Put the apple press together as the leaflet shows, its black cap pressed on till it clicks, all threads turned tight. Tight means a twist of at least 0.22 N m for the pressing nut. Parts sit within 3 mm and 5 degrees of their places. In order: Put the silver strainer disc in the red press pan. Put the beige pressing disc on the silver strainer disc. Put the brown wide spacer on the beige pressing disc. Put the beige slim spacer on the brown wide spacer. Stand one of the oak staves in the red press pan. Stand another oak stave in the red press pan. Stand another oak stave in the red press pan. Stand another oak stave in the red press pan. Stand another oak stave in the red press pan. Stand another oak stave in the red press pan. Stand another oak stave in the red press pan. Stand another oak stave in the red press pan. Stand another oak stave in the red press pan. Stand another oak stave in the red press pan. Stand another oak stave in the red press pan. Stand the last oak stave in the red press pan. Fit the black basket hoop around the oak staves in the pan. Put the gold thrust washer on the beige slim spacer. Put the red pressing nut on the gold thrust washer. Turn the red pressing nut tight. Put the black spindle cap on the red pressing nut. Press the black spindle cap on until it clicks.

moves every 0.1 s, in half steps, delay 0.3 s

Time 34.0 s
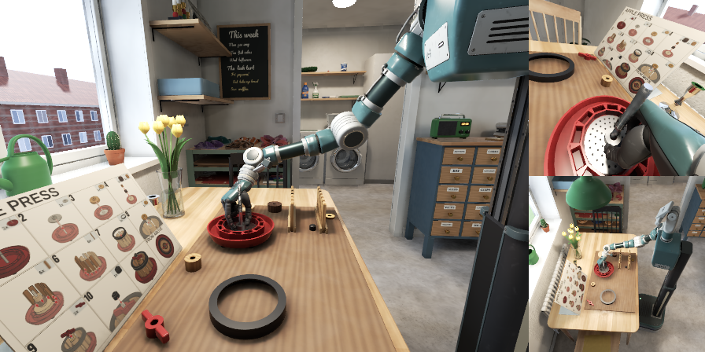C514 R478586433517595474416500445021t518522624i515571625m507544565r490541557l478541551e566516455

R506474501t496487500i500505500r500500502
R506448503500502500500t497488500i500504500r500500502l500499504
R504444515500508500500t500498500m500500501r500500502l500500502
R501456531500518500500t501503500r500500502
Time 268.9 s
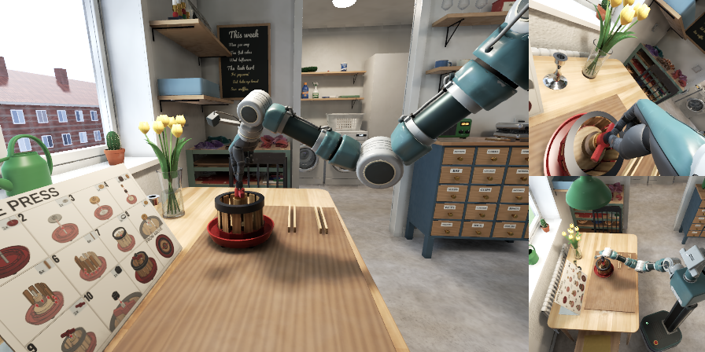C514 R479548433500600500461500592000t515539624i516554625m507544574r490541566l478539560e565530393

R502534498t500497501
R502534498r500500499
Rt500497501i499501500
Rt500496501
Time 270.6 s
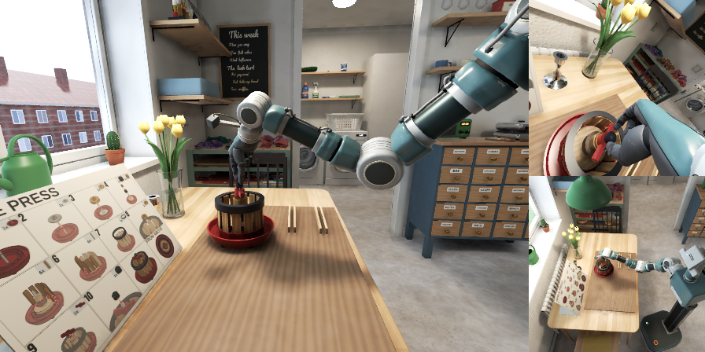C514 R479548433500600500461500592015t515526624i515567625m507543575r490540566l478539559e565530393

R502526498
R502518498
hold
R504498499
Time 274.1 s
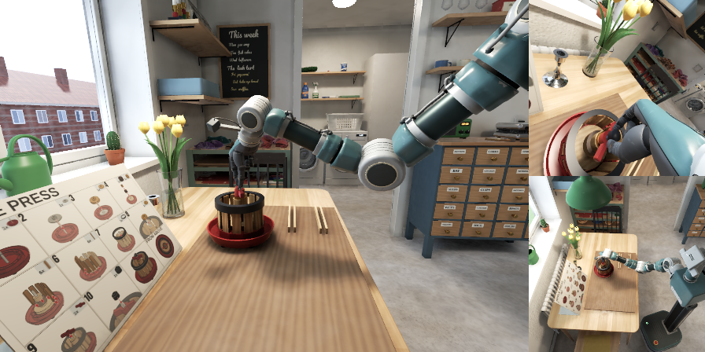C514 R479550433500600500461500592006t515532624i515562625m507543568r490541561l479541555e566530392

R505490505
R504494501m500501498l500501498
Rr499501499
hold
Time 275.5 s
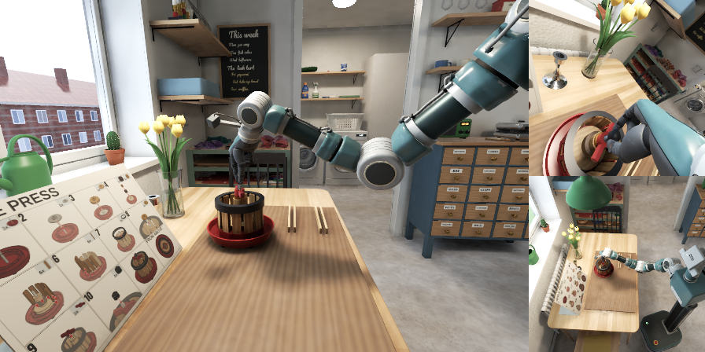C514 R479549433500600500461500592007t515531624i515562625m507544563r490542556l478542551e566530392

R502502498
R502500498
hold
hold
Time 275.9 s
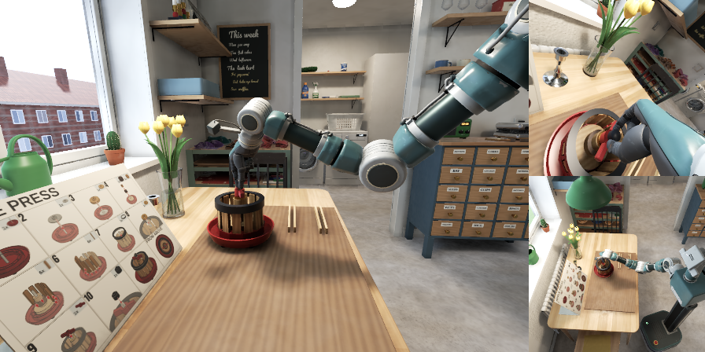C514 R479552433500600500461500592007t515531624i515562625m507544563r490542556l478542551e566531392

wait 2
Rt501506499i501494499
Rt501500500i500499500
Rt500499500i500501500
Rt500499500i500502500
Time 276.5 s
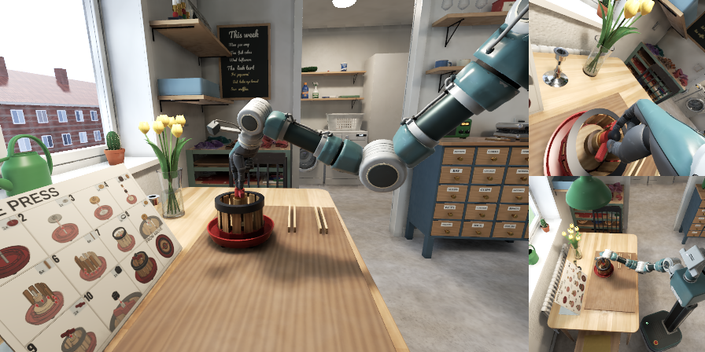C514 R479552433500600500461500592007t515531624i515562625m507544563r490542556l478542551e566531392

Rt500498500i500502500
Rt500497500i500503500
Rt500496500i500503500
R504498499m500499504r500498502l500499501
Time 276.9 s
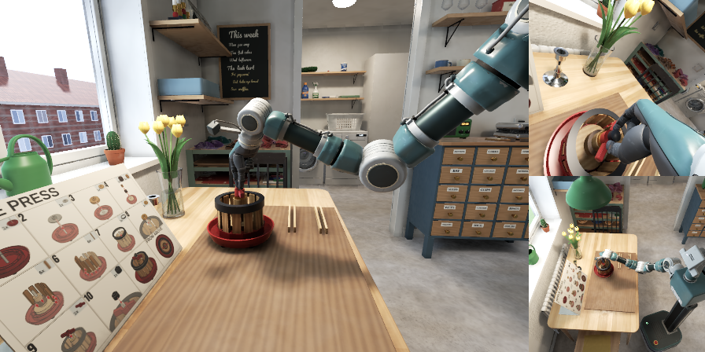C514 R479552433500600500461500592010t516529625i515564626m507544563r490542556l478542551e566531392

Rm500499507r500499504l501498505
Ri500501500m500498507l500499504
Rm499500506r500499506l501498504
Rm499501505l501498503
R502492498r500499505l501499503
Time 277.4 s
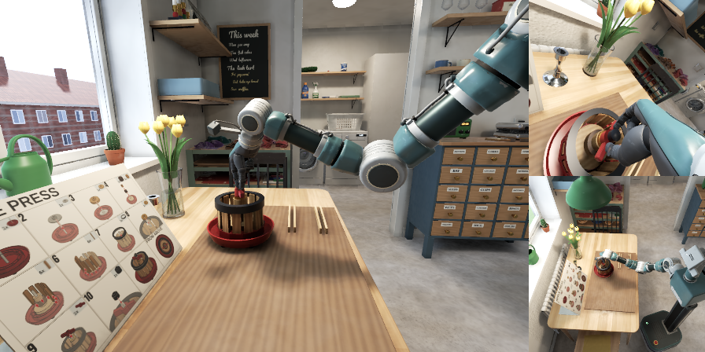C514 R479552433500600500461500592015t515526625i515567626m507543566r490541558l478541552e566531392

R502482498r500500502
R502474500m500500501r500500502l500500501
R504472501l500500501
R504476499l500500501
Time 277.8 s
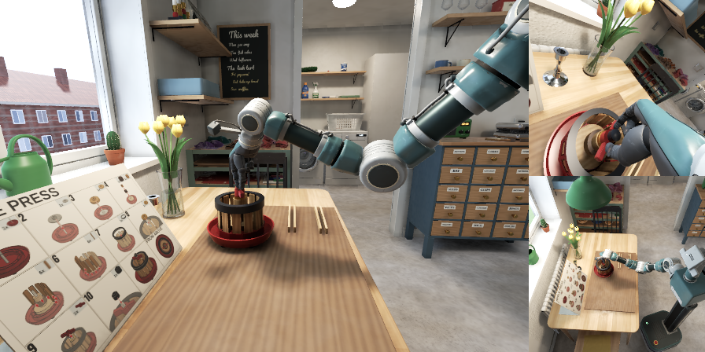C514 R479552433500600500461500592015t515525625i516568626m506544573r490540564l479538557e566531392

hold
hold
hold
Rt500507500i500494500
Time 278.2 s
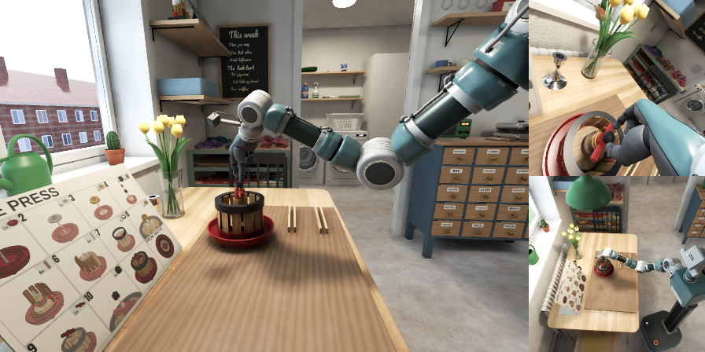C514 R479546433500600500461500592015t515525625i516568626m506544574r490540566l479539559e565530393

Rt499511500i500489500
R502498498t500512497i501489497m500500499r500500499
Rt500502500i500497500m500500501r500501500
Rt500502500i500498500m500500501
Rt501514496i502486496m500500499r500500499l500501499
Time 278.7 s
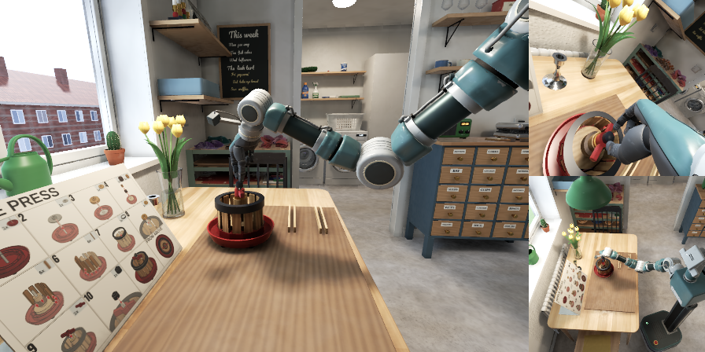C514 R479546433500600500461500592005t515533625i516561626m506544574r490540566l479539559e565530392

Rt500501500i500499500m500500499r500500501l500500501
Rt501505498i501495498r500499500l501500500
R502504498t499496502i499505502m500500501r500500501l501500501e501496506
R502512498t500498501
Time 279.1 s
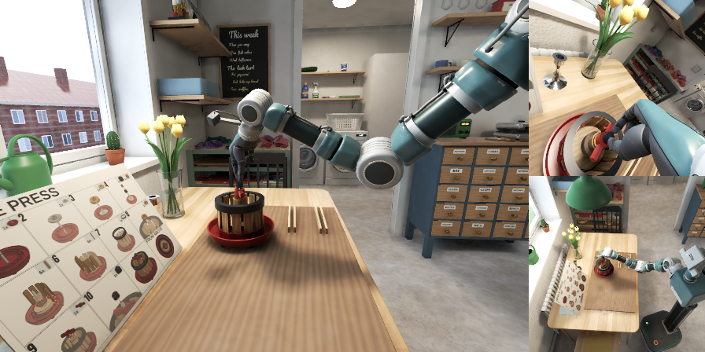C514 R479546433500600500461500592000t515538624i516555625m506544574r490541566l478539559e565530392

R502518498
R502522498
R502528498t500498500
R502536498i500501500
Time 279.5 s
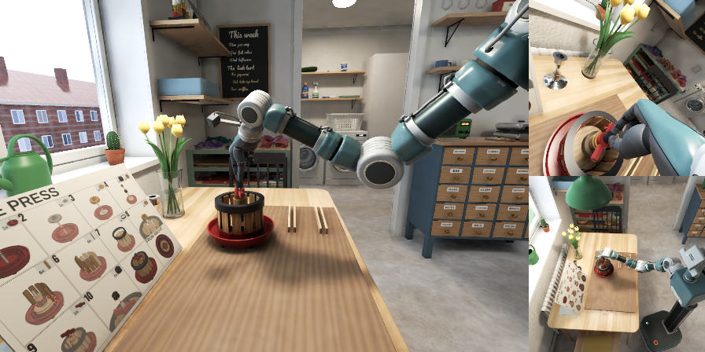C514 R479548433500600500461500592000t515538624i516556625m506544574r490540566l479539559e565530393

R502538498
Rt501499501
Rt501501500i501497499
Rt501505499i501493498m500500498r500500498l500500498
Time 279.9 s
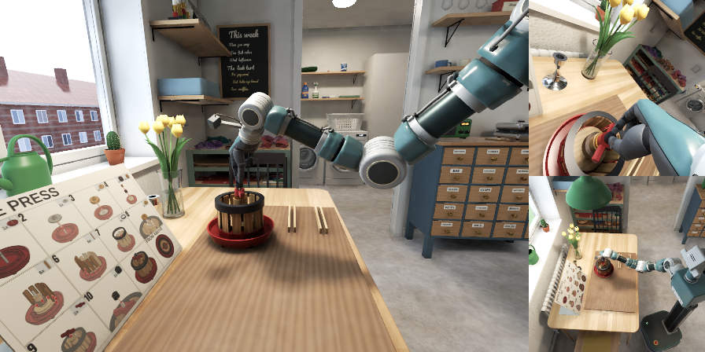C514 R479548433499600501461499592000t515537624i516556625m506544574r490540566l479539560e566530393

Rm500500497r500500497
R503524496l500500497
R501504496m500500497r500500497
R501496496t500503499i500497499m500500499r500500499l500500499
R503496496t500500499i500501500m500500501r500500501l500500501
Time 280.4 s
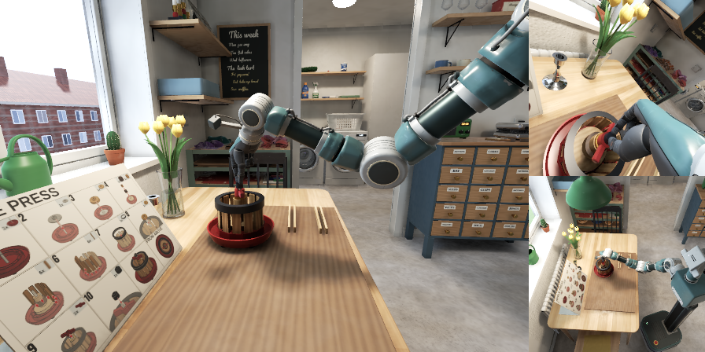C514 R479549433498600501461499592000t515536624i516555625m506544573r490540565l479539558e566530393

Rt500499500
Rt500498500i499504500
Rt500497500r500500501
Rt500496500i499504500
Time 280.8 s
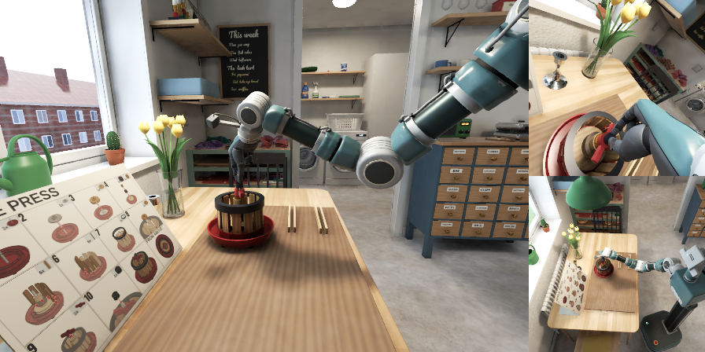C514 R479548433500600500461500592000t514536623i516555625m506544572r490540563l479539557e565530393

Rt500493501i499509501m500500501r500500501l500500501
Rt501495501r500500501
Rt501496501i500507501m500500501r500500501l500500501
Ri500503500r500500501
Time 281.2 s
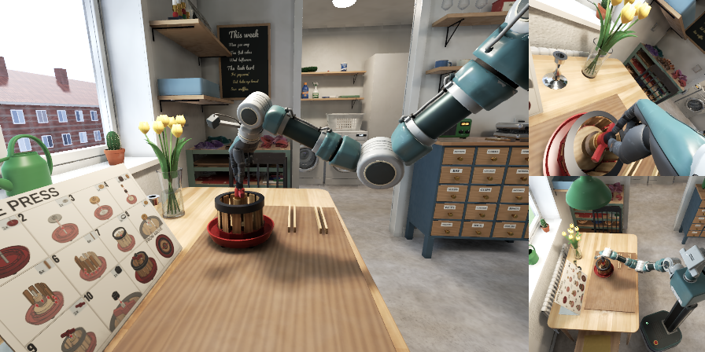C514 R479548433500600500461500592003t514533623i516557625m506544572r490540564l479539558e565530393

Rl501500501
Rt500499500
Rm500500501
hold
R502504498
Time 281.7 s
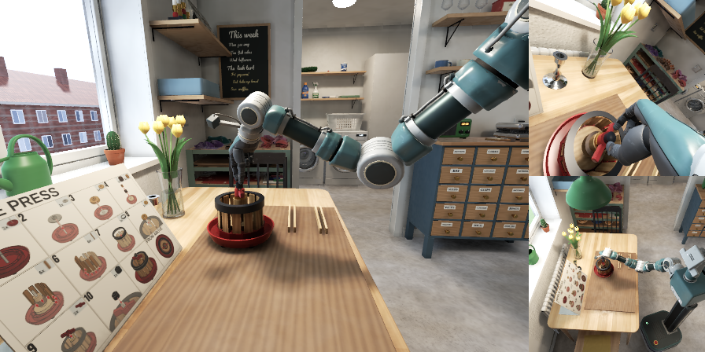C514 R479548433500600500461500592013t515527624i516566625m506544574r490540566l479539559e565530393

R502516498
R502520498
R502510498
R502502498
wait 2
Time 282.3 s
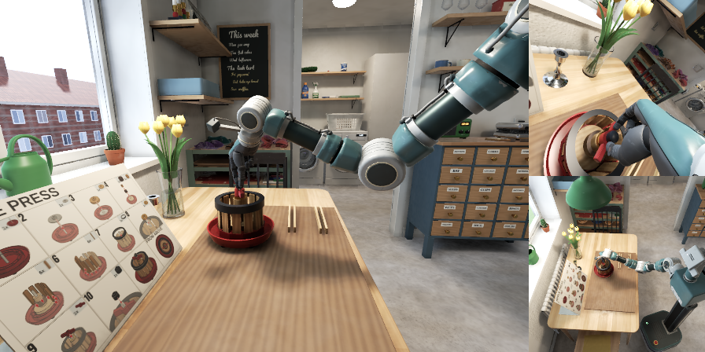C514 R479551433500600500461500592013t515527624i516566625m506544575r490540566l479539559e566530392

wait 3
Rt500505500i500495500
hold
Rt500505500i500495500
Rt500501499i500500499m500500499
Rr500500499l500500499
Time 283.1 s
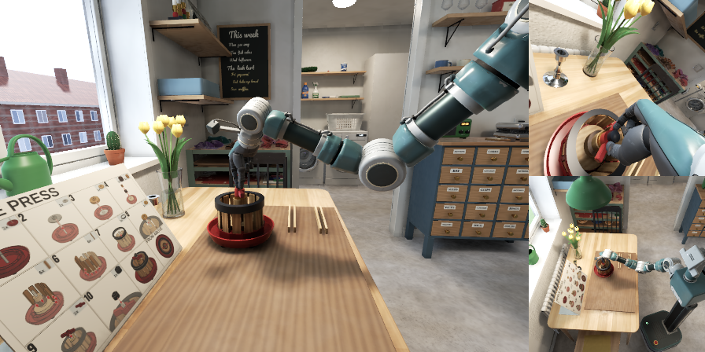C514 R479551433500600500461500592011t515528625i516564626m506544575r490540566l479539559e566531392

Rm500499498
hold
Rr500500499
Rm500500499
hold
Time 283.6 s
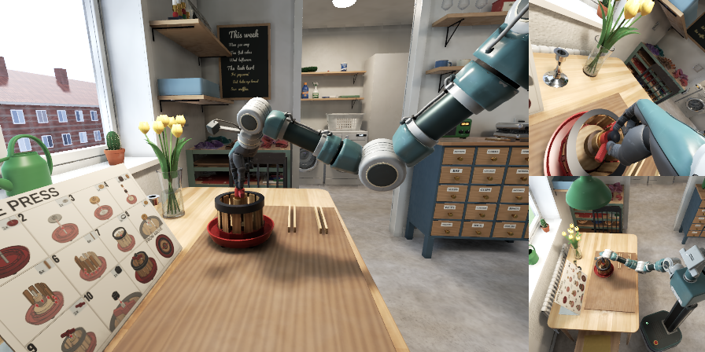C514 R479552433500600500461500592010t515528624i516563625m506543573r490540565l479539559e566531392

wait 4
R502494498
R502492498
hold
R504494499
hold
hold
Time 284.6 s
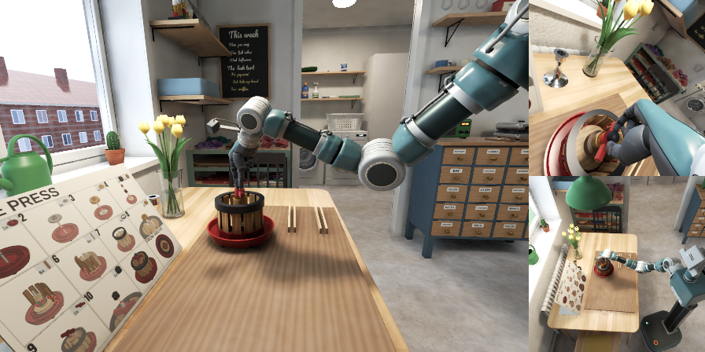C514 R479551433500600500461500592010t515528624i516563625m506543572r490540565l479539558e566530392

hold
hold
R502496498
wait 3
R502502498t500503500i500499500l500500499
R502506498i500498500m500500499r500501499
Rr500501498
Rm500500498l500500499
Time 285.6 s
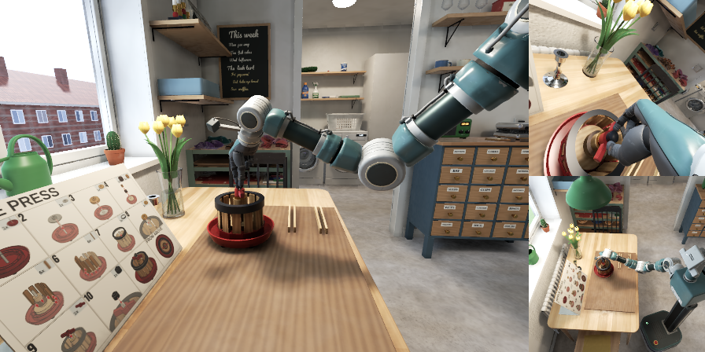C514 R479550433500600500461500592010t515528624i516564625m506543572r490540565l479539558e566530392

hold
hold
hold
hold
hold
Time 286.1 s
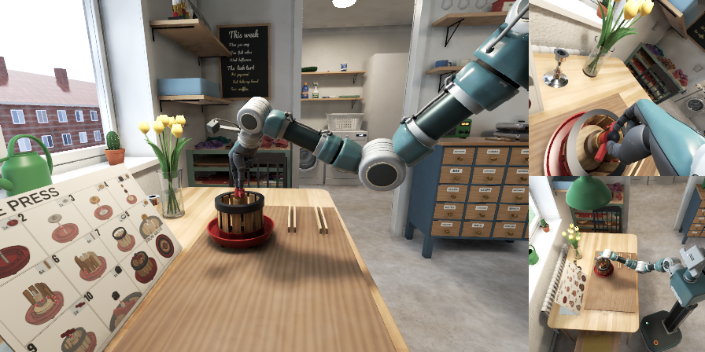C514 R479551433500600500461500592009t515529624i516563625m507544570r490541563l479539557e566530392

hold
hold
hold
R502498500
R502496500
hold
R504496499
hold
R502496498
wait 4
Ri500499500
Rt500501500
Rt500499500i500501500
Rt500498500
Rt500498500i500503500
Rt500498500i500503500
Rm500500501r500500501l500500501
Rm500500502r500500502l500500502
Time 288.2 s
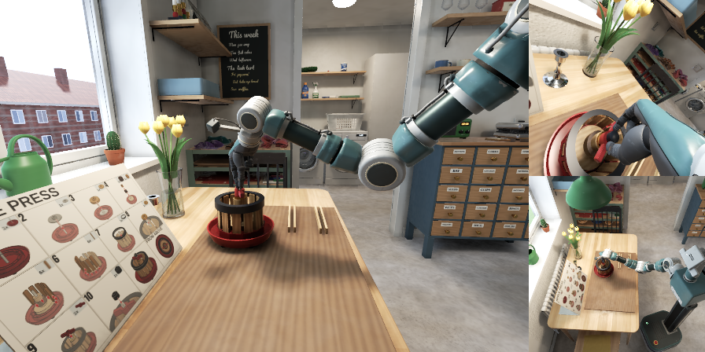C514 R479551433500600500461500592011t515527625i516564625m507544570r490541563l479539557e566530392

R502494498t500498500i499503500
R502472498t500493500i499508500m500500502r500500502
R504446499t500488500i499513500m500500502
R517426497t500484500i500517500r500499501l501500501
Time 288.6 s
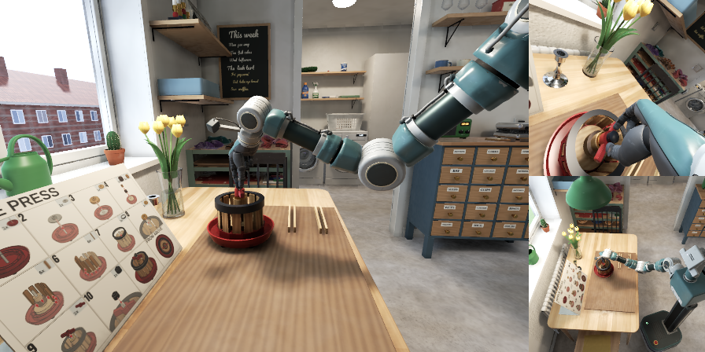C514 R479550433500600500461500592015t515526625i516567625m507543572r490541564l478539558e566530392

R531420495t500484500i500516500
R554426493
R574440492m500500501
R587450490e539510523
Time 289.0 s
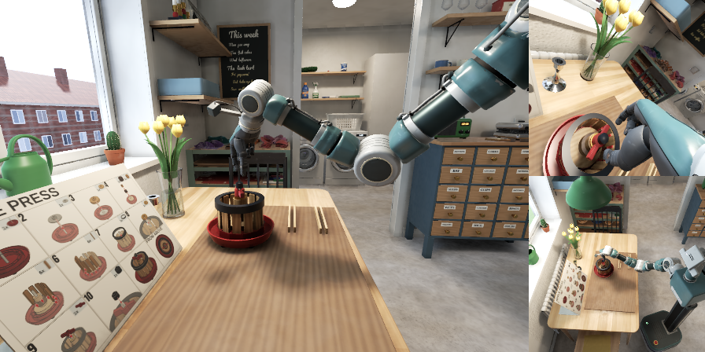C514 R482537432500600500461500592039t515510625i515585625m507543574r490540566l479539559e564528394

R585454490
R575462490
R558470491e514508498
R535482496e500508488
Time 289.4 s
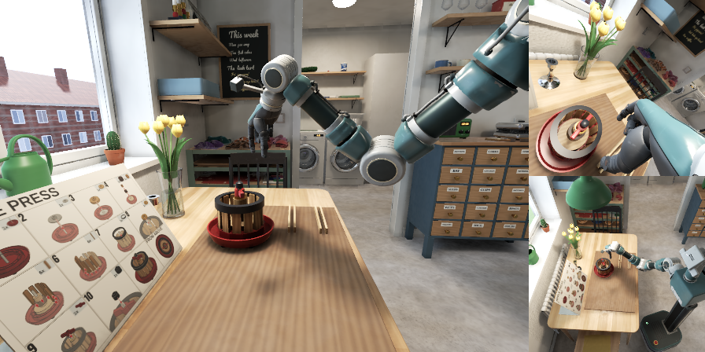C514 R496526431500600500461500592047t515504625i515589625m507543574r490540566l479539560e569529397

Re490506484
R504498499
hold
hold
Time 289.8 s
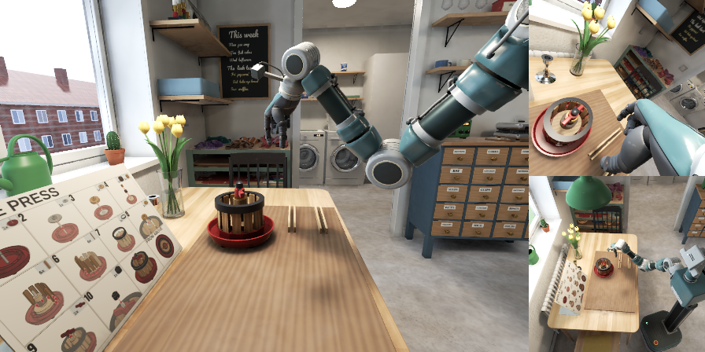C514 R506521430500600500461500592047t515504625i515589625m507543574r490540566l479539560e573532397

Re495502493
hold
hold
hold
hold
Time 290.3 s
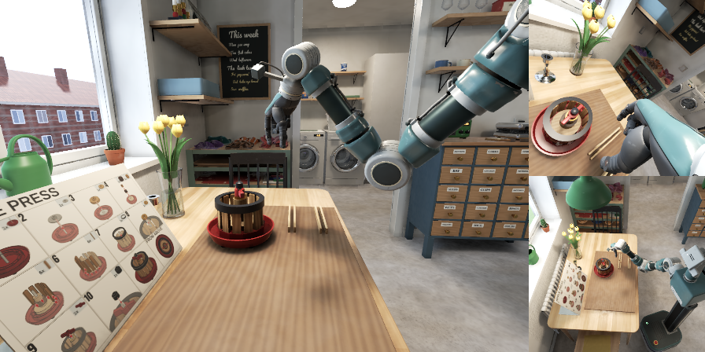C514 R506521430500600500461500592047t515504625i515589625m507543574r490540566l479539560e572532396

hold
hold
hold
hold
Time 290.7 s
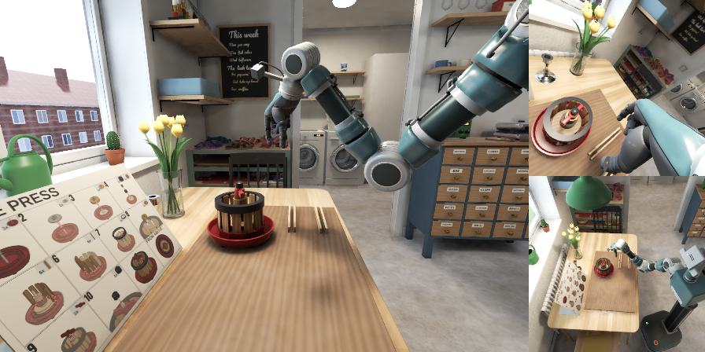C514 R506521430500600500461500592047t515504625i515589625m507543574r490540566l479539560e572532395

hold
hold
hold
hold
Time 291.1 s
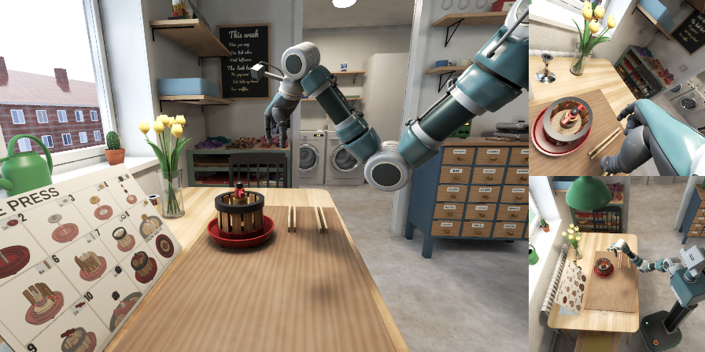C514 R506521430500600500461500592047t515504625i515589625m507543574r490540566l479539560e572532395

done
